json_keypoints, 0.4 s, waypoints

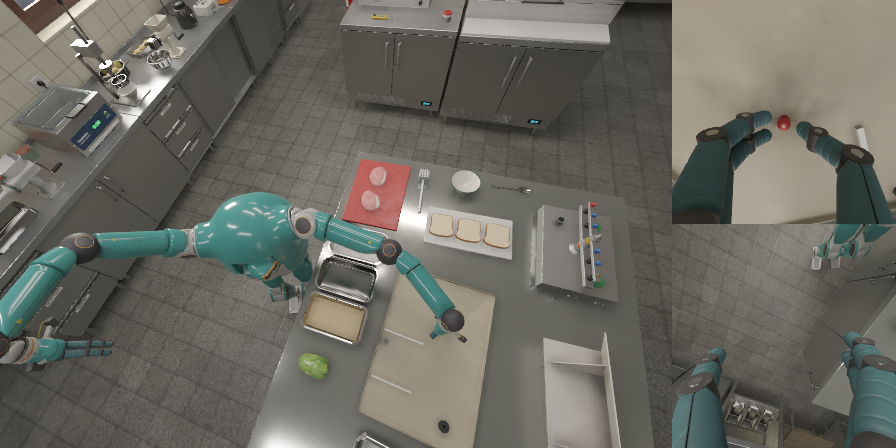R 385 -456 444, 0 0 -100, 0 100 0, 126, tips 0 -75 146, 12 74 147, -12 74 147. L 463 666 31, -3 3 -100, 53 -84 -4, 27, tips 0 22 145, 12 -21 147, -12 -21 147. Base. Camera 567 373 1257, -47 -3 -88, 16 98 -12
{"right": {"points": [385.3, -456.0, 564.2, 385.0, -529.2, 444.3, 385.0, -383.1, 444.1], "thumb": [0.0, -74.9, 145.6], "index": [11.5, 73.6, 146.7], "middle": [-11.5, 73.6, 146.7]}, "left": {"points": [465.8, 662.3, 150.9, 475.1, 646.8, 30.0, 450.3, 686.1, 32.0], "thumb": [0.0, 22.5, 145.5], "index": [11.5, -21.3, 146.9], "middle": [-11.5, -21.1, 146.7]}, "base": [0.0, 0.0, 0.000]}

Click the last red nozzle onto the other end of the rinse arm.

{"right": {"points": [384.7, -456.4, 563.8, 384.2, -529.6, 444.0, 384.3, -383.5, 443.7]}, "left": {"points": [465.7, 662.1, 138.9, 475.2, 646.7, 18.0, 450.2, 686.2, 20.1], "thumb": [0.0, 22.6, 145.5], "index": [11.5, -21.4, 146.8], "middle": [-11.5, -21.6, 146.6]}, "base": [-0.3, -0.2, 0.000]}
